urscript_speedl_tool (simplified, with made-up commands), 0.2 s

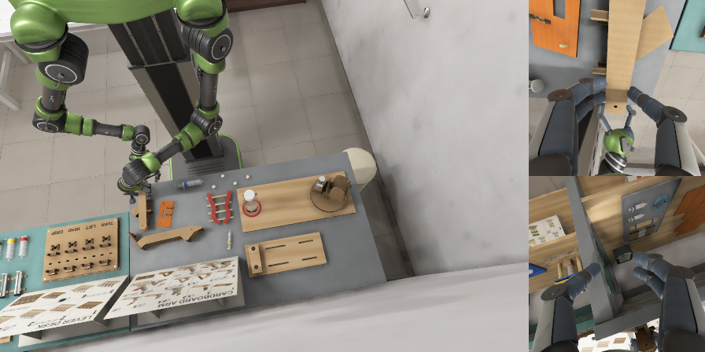R -578 1381 529, 29 73 -62, 96 -26 13, 45, tips 0 -32 146, 12 31 147, -12 31 147. L -553 1247 415, 0 100 1, -99 0 -17, 25, tips 0 22 144, 12 -20 146, -12 -20 146. Base. Camera 2096, -1 93 37, 100 1 0

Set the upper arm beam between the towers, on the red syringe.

right: speedl(in_tool([0.000, 0.000, 0.000, 0.00, 0.00, 0.00]), a=5)
right: rq_move(164)
right: set_thumb([0.000, 0.000, 0.000])
right: set_index([0.000, 0.000, 0.000])
right: set_middle([0.000, 0.000, 0.000])
left: speedl(in_tool([-0.001, -0.001, 0.002, 0.00, 0.00, 0.00]), a=5)
left: rq_move(233)
left: set_thumb([0.000, 0.000, 0.000])
left: set_index([0.000, 0.000, 0.000])
left: set_middle([0.000, 0.000, 0.000])
set_base([0.000, 0.000, 0.00])
